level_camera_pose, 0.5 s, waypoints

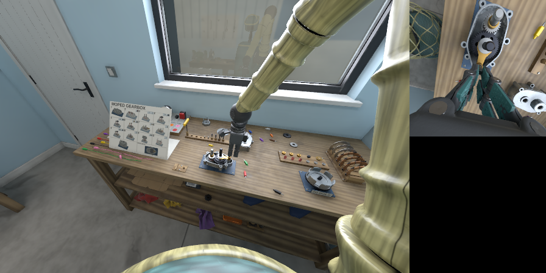R 147 500 502, 0 100 1, 25 -1 97, 8. Base. Camera 619, 0 62 79, 100 0 0
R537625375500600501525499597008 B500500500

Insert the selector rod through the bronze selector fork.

R537628376500600501525499597000
